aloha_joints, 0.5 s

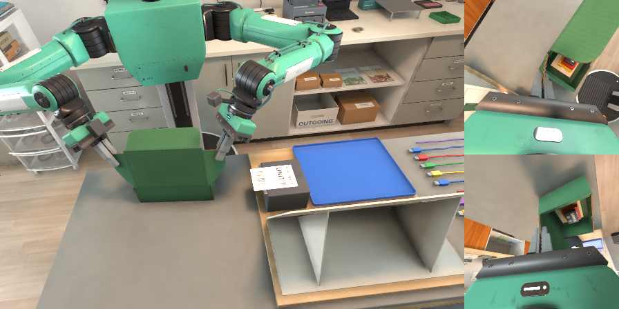R joints 81 48 -71 111 -99 72 4, 616 -145 152, 37 40 -84, -83 55 -10, 2. L joints 91 43 -83 96 100 -65 -25, 664 126 159, 22 -51 -83, -96 -26 -10, 3. Torso joints 516. Base. Camera 1164 92 659, -70 9 -71, 18 98 -5
[1.585, 0.755, -1.441, 1.668, 1.737, -1.138, -0.442, 0.02, 1.421, 0.841, -1.237, 1.939, -1.733, 1.251, 0.073, 0.02, 0.516, 0.000, 0.000, 0.000]

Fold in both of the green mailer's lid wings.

[1.680, 0.732, -1.559, 1.860, 1.333, -1.098, 0.523, 0.04, 1.457, 0.713, -1.292, 2.040, -2.090, 1.479, 0.948, 0.00, 0.507, 0.000, 0.000, 0.000]
